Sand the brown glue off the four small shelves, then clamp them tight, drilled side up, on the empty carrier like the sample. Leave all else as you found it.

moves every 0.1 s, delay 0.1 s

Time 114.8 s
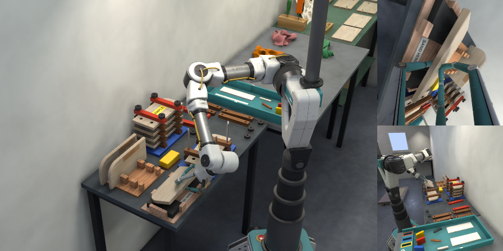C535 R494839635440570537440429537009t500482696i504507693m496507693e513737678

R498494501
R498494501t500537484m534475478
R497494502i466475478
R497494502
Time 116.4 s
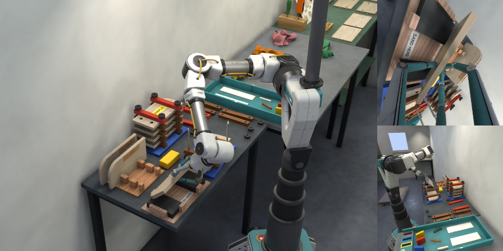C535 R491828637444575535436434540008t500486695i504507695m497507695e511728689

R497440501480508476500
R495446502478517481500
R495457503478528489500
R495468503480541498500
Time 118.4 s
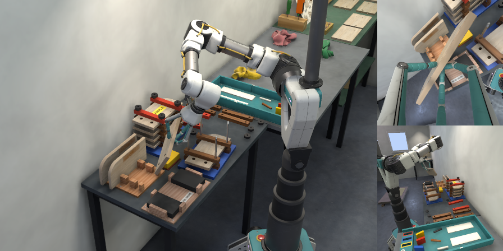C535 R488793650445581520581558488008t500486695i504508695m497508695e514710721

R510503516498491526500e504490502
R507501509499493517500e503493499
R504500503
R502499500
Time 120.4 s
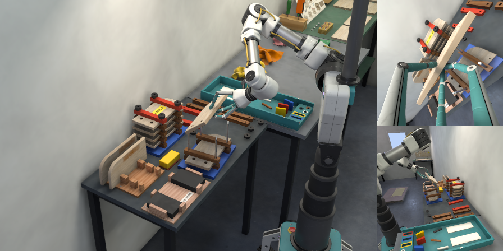C535 R528793700430562535556579473008t500487695i504508695m497509695e574707753

hold
hold
hold
hold
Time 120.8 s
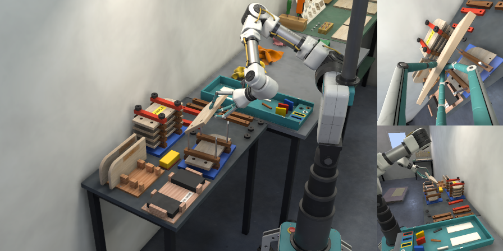C535 R528793701430562535556579473008t500487695i504508695m497509695e574707754

hold
R504505497500500503500
R506513496500500505500
R508525495501500506500
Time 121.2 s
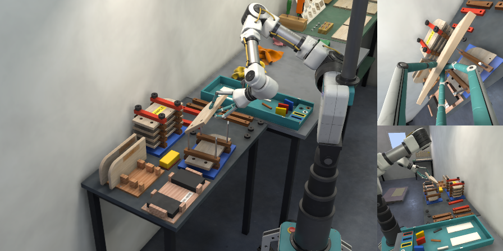C535 R529794701429561535554579473008t500487695i504508695m497509695e573709753

R507534495501500506500
R505543495501500505500e480532480
R504550497501500504500e481535481
R503550498501500503500e483537481
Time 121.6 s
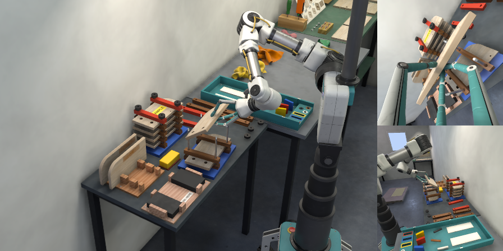C535 R530806700425556535549583473008t500487695i504508695m497509695e566719745

R503547498502500504500e484537480
R503537498503500505500
R504529498503500506500
R504523498503500506500
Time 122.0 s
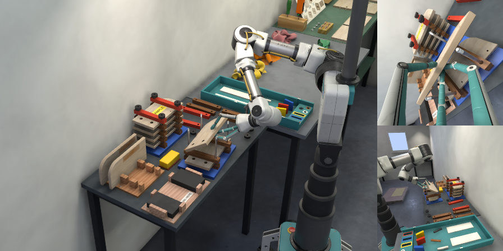C535 R531822699422551536545586475008t500487695i504509695m497509695e561731738

R503519498503500506500
R503514498503500506500
R504510497t500532487i466474477m533474477
R504508497t500530488i468475479m531475479
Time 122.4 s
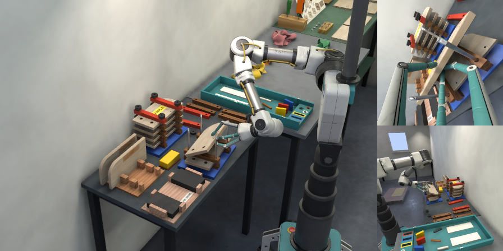C535 R531828699419545538539589478008t500487695i504509695m497509695e560739732

R503507499501500501500t500527490i472477482m528477482
R502509499t500519494i481483488m519482488
R501512499t500512497i488488493m512488493
R500513499t500504499i495496498m504496498e498507497
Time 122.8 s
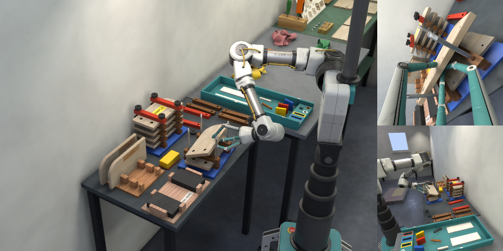C535 R532831699418543538537590479009t500487695i504509695m497509695e559742731

R500514499t500499500i500500499m500500499
R502513498i500500499m500500499
R505511497i499498499m501498499
R509510495i500498500m500498500
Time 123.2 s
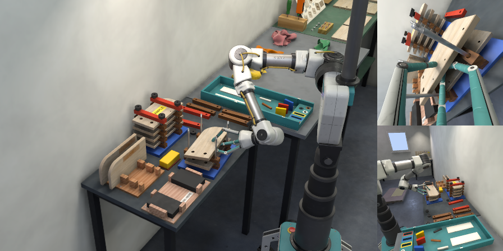C535 R532836699418543538538590479014t500485695i506511696m495512696e559746729

R512509493t500497500i502500500m498499500
R515506491t500489502i513502501m487502501
R518503490t500485503i517503502m482503502
R518501491t500489504i516502503m481502503
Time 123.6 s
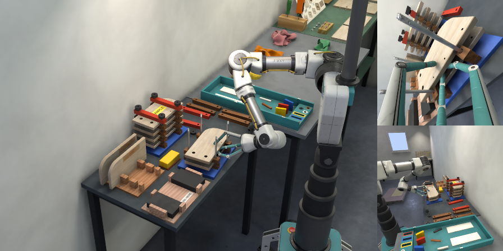C535 R536840697418543538538590479026t500477696i514512697m487512697e558751726

R516500492t500498502i506501502m492501502
R511500494t500503501m499500501
R506499496500500500500
hold
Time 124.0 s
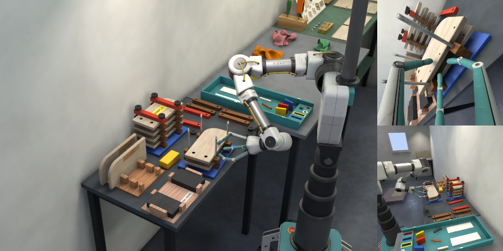C535 R541840695418543538538590479043t500472699i524514699m476514699e558753723

hold
hold
R505494496498500494500e499481503
R510488494495500487500e500465509
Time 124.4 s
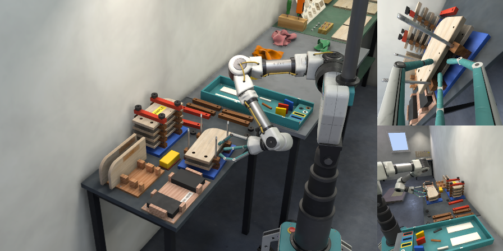C535 R541840694419545538539589478042t500473699i523514699m476514699e558752723

R513479493492500479500e504452528
R514474494490500474500e509451552
R511468497487500469500
R508462500485499466500
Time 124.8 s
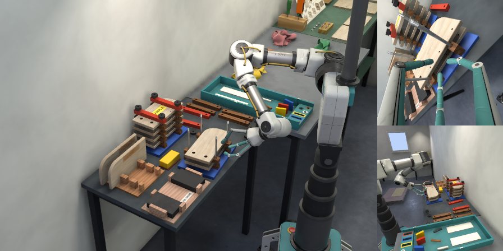C535 R547834692436570532563572470042t500473699i523514699m476514699e561736737

R504454502485496468500e539459586
R502448502487493472500e541465574
R501442501492489479500e538468558
R500439500496485485500e533472540
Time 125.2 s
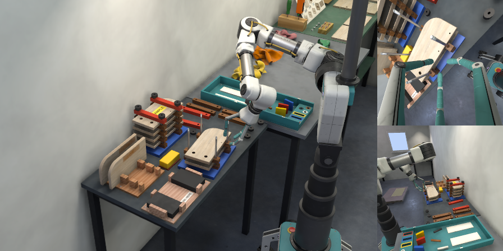C535 R550819693463591517585541467042t500473699i523514699m476514699e573722763

R500436500499481490500e530475530
R500437502501479492500e529476527
R502449511502478493500
R503465521502478494500
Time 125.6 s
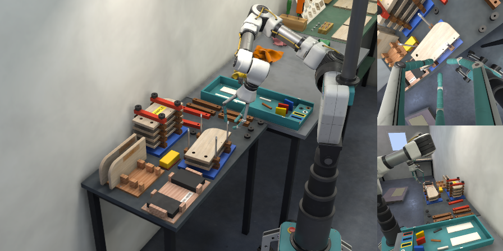C535 R550798694470595509595530488042t500473699i523514699m476514699e583713773

R504489534502479494500
R505507544502479494500
R507522553502479494500
R508529558502478494500
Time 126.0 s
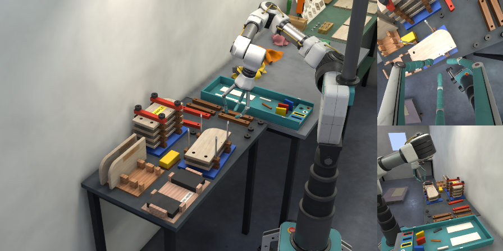C535 R552798708476597504596523513042t500473699i523514699m476514699e595720789

R509533560502478494500e554534546
R508534561502478494500e557530541
R508533561502478494500
R508533560502477494500
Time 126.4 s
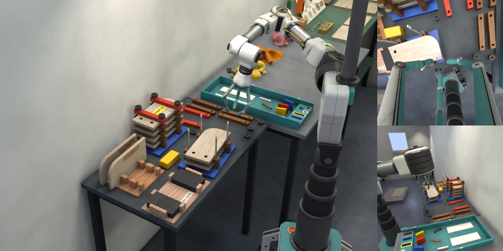C535 R554810729483598500591516539042t500473699i523514699m476514699e614731804

R508532558502478495500
R507531557502479495500
R507531557503479495500
R508532559503478494500
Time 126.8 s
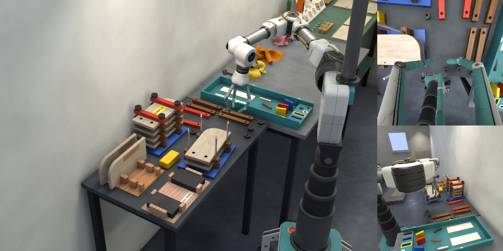C535 R557821750489599498579510561042t500473699i523514699m476514699e629739811

R508534560503477494500
R508534559502478494500e527511506
R507534552502480495500
R506535543502484496500
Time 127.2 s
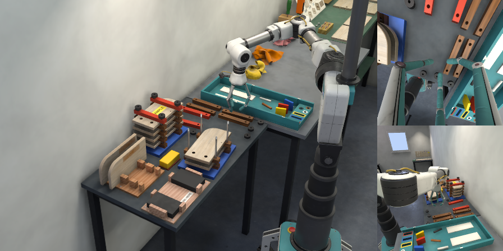C535 R559834770497600499560503580042t500473699i523514699m476514699e638744813

R505535531502488497500
R503532521502492498500
R502521510
R501510503
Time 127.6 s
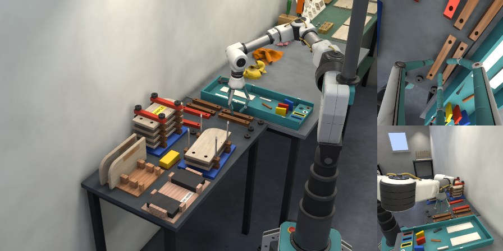C535 R561845780501600500551500586042t500473699i523514699m476514699e639746813

hold
hold
hold
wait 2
R500504499
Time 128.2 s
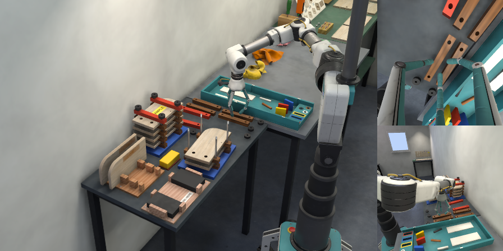C535 R561846780500600500551499586042t500473699i523514699m476514699e639747813

R500511499
R501518499
R501520498t500502500i498499500m502499500
R501518498t500508500i493496500m507496500
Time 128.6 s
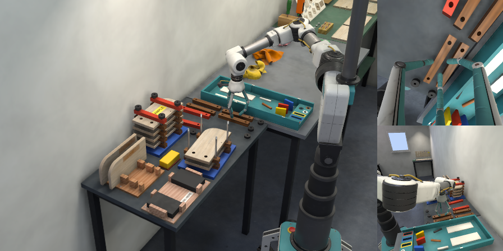C535 R561850780500600500551499586041t500473699i523514699m476514699e637748813

R500513499t500511500i490494500m510494500
R501507499t500502500i495497500m505497500
R501503499t500505497i495495497m506495497
R501501499t500513495i488490494m513490494
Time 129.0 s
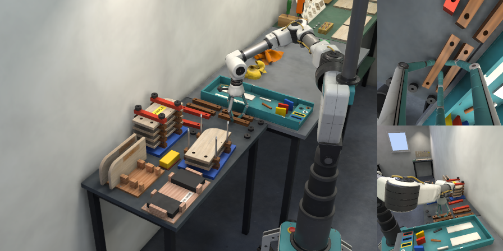C535 R560855780500600500551500586029t500477700i516511700m483511700e636749812

R500497498500499500500t500520493i482487491m518487491
R499488496t500519494i484487493m515487493
R498478492t500521493i487486494m512486494e500493500
R494467484500499500500t500520494i492485496m508485496e497488500
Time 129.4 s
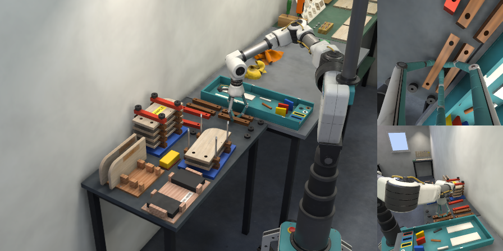C535 R560853779500600500550500587020t500478698i509510696m491510696e636748812

R489461474
R484458462500498500500i493484495m507484495
R479458453
R477458448500498500500i494483495m506483495
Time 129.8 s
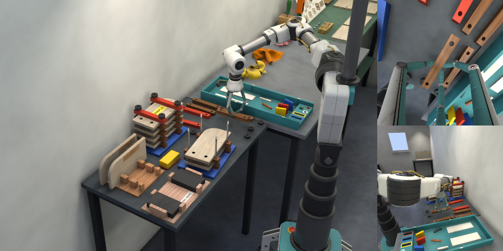C535 R556840770500600500549500587019t500478698i510509697m491509697e630744811

R476459446500498500500
R477460448i495483496m505483496
R478461449500498500500e461482483
R478460449i496484496m503483496e461480480
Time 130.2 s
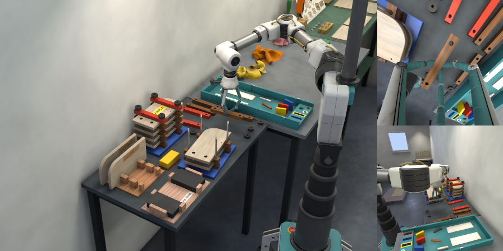C535 R548827752500600500547500588019t500477699i510508697m490508697e615738805

R478460448499498500500e461478477
R479462449t500522493i497483496m502483496e462481475
R479463452500498500500e465482475
R482467457
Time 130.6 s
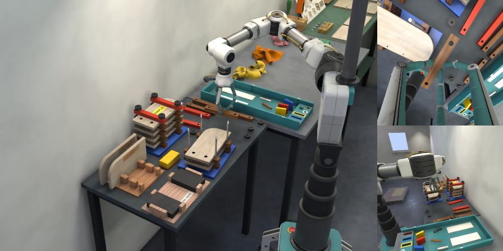C535 R540813735500600500545500589020t500476699i510507697m490507697e600731796

R486472464
R491482477
hold
hold
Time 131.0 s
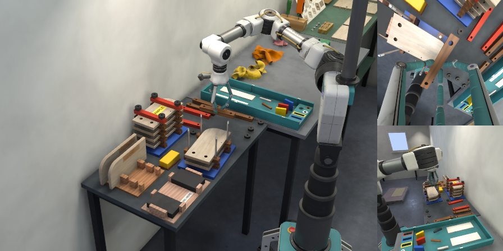C535 R535805723500600500544500590020t500476699i510507697m490507697e593727790

hold
hold
hold
R501499498500499500500
hold
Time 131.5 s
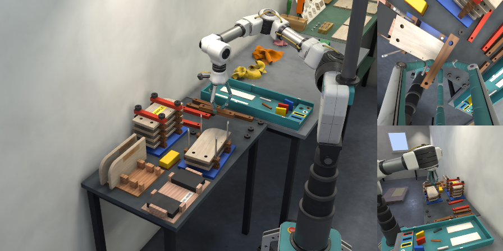C535 R535805723500600500544500590020t500476699i510507697m490507697e594727790

hold
hold
R498500494499500501500
R496501489498500501500
